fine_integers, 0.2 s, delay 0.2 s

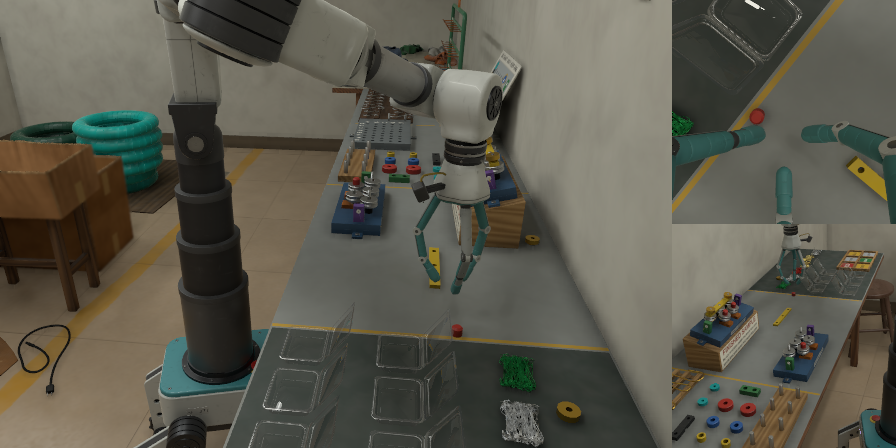R 414 -430 86, 0 0 -100, 12 99 0, 38, tips 0 -26 199, 22 12 200, -22 13 199. Base. Camera 102 -1157 544, 15 89 -42, 99 -17 0
41399,-42984,8550,1964,31345,77,3786,0,-2596,19906,2157,1221,19969,-2185,1264,19933,0,0,0

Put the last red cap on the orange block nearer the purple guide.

41780,-46422,3793,1403,31317,39,3836,0,-2623,19896,2182,1246,19977,-2240,1227,20007,11,-26,-1
